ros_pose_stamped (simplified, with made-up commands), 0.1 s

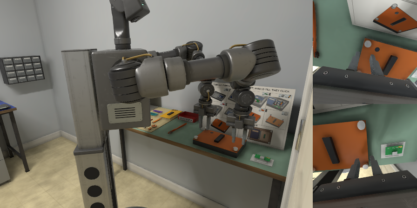R 536 -77 866, 0 0 -100, 78 -63 0, 30. L 443 105 865, 0 0 -100, 71 -71 0, 30. Base. Camera 83 -805 1299, 11 95 -30, 99 -13 -4
right_pose: {position: {x: 0.5364, y: -0.0768, z: 0.8660}, orientation: {x: 0.903, y: 0.430, z: 0.000, w: 0.001}}
right_gripper: {position: 0.0303}
left_pose: {position: {x: 0.4431, y: 0.1051, z: 0.8654}, orientation: {x: -0.924, y: -0.382, z: 0.000, w: 0.000}}
left_gripper: {position: 0.0304}
base: {forward: 0.0000, left: 0.0000, turn_left: 0.000}

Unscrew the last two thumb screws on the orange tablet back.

right_pose: {position: {x: 0.5443, y: -0.0684, z: 0.8659}, orientation: {x: 0.977, y: 0.212, z: -0.001, w: 0.000}}
left_pose: {position: {x: 0.4344, y: 0.0975, z: 0.8663}, orientation: {x: -0.989, y: -0.147, z: 0.000, w: 0.001}}
